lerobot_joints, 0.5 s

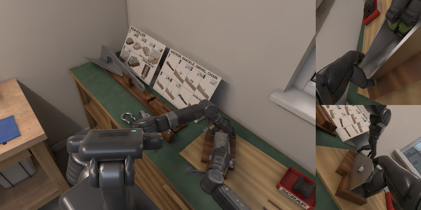R joints 61 26 -84 109 -4 -67 64, 530 6 84, 54 1 -84, 76 43 49, 44, tips 15 17 124, 23 76 125, 7 76 125, -10 43 56, -22 41 51. L joints 69 13 -52 47 67 -61 -44, 675 90 57, 16 10 -98, -48 88 1, 67, tips 15 -9 125, 21 -93 127, 4 -91 126, -13 -90 122, -28 -89 109. Torso joints 297. Base. Camera -58 -176 941, 51 52 -69, 72 -69 1
{"right_j1.pos": 61.3, "right_j2.pos": 26.0, "right_j3.pos": -83.7, "right_j4.pos": 108.8, "right_j5.pos": -4.2, "right_j6.pos": -67.0, "right_j7.pos": 64.3, "right_grip.pos": 46, "right_thumb_x.pos": 15.3, "right_thumb_y.pos": 16.7, "right_thumb_z.pos": 124.4, "right_index_x.pos": 23.1, "right_index_y.pos": 76.0, "right_index_z.pos": 125.1, "right_middle_x.pos": 6.6, "right_middle_y.pos": 76.2, "right_middle_z.pos": 124.8, "right_ring_x.pos": -10.0, "right_ring_y.pos": 42.6, "right_ring_z.pos": 56.4, "right_little_x.pos": -22.0, "right_little_y.pos": 41.5, "right_little_z.pos": 51.2, "left_j1.pos": 68.6, "left_j2.pos": 12.6, "left_j3.pos": -51.9, "left_j4.pos": 46.5, "left_j5.pos": 67.0, "left_j6.pos": -60.7, "left_j7.pos": -44.0, "left_grip.pos": 70, "left_thumb_x.pos": 14.9, "left_thumb_y.pos": -9.4, "left_thumb_z.pos": 124.6, "left_index_x.pos": 20.8, "left_index_y.pos": -93.1, "left_index_z.pos": 126.7, "left_middle_x.pos": 4.0, "left_middle_y.pos": -90.5, "left_middle_z.pos": 125.5, "left_ring_x.pos": -12.5, "left_ring_y.pos": -90.5, "left_ring_z.pos": 121.5, "left_little_x.pos": -27.6, "left_little_y.pos": -88.8, "left_little_z.pos": 109.3, "t1.pos": 296.6, "forward.pos": 0.0, "left.pos": 0.0, "turn_left.pos": 0.0}

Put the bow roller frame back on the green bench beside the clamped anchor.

{"right_j1.pos": 62.6, "right_j2.pos": 26.4, "right_j3.pos": -82.8, "right_j4.pos": 111.0, "right_j5.pos": -2.4, "right_j6.pos": -68.8, "right_j7.pos": 63.3, "right_grip.pos": 31, "right_thumb_x.pos": 16.3, "right_thumb_y.pos": 48.8, "right_thumb_z.pos": 115.3, "right_index_x.pos": 22.1, "right_index_y.pos": 61.2, "right_index_z.pos": 122.8, "right_middle_x.pos": 5.5, "right_middle_y.pos": 61.2, "right_middle_z.pos": 120.7, "right_ring_x.pos": -10.0, "right_ring_y.pos": 42.1, "right_ring_z.pos": 56.4, "right_little_x.pos": -21.7, "right_little_y.pos": 41.5, "right_little_z.pos": 51.2, "left_j1.pos": 69.4, "left_j2.pos": 13.8, "left_j3.pos": -51.6, "left_j4.pos": 49.7, "left_j5.pos": 66.6, "left_j6.pos": -62.4, "left_j7.pos": -41.7, "left_grip.pos": 54, "left_thumb_x.pos": 15.1, "left_thumb_y.pos": -40.3, "left_thumb_z.pos": 119.5, "left_index_x.pos": 20.8, "left_index_y.pos": -88.9, "left_index_z.pos": 127.4, "left_middle_x.pos": 4.3, "left_middle_y.pos": -76.6, "left_middle_z.pos": 124.1, "left_ring_x.pos": -12.2, "left_ring_y.pos": -83.0, "left_ring_z.pos": 121.2, "left_little_x.pos": -27.9, "left_little_y.pos": -90.1, "left_little_z.pos": 108.6, "t1.pos": 297.5, "forward.pos": 0.1, "left.pos": 0.1, "turn_left.pos": 0.0}
